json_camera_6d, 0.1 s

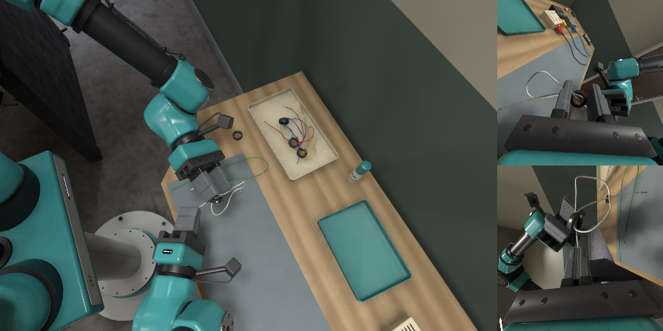R -117 96 540, 10 -85 51, 22 52 82, 0. L -64 49 541, 53 83 -14, -57 23 -78, 28. Camera 686, -1 -37 -93
{"right": {"position": [-0.117, 0.096, 0.540], "rotation": [0.970, -0.033, -0.241, 0.222, 0.521, 0.824], "gripper": 0.000}, "left": {"position": [-0.064, 0.049, 0.541], "rotation": [0.621, -0.499, -0.605, -0.575, 0.235, -0.784], "gripper": 0.028}}

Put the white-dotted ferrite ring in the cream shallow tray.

{"right": {"position": [-0.131, 0.114, 0.543], "rotation": [0.948, -0.106, -0.299, 0.311, 0.498, 0.810], "gripper": 0.000}, "left": {"position": [-0.061, 0.052, 0.541], "rotation": [0.656, -0.507, -0.559, -0.543, 0.197, -0.816], "gripper": 0.001}}
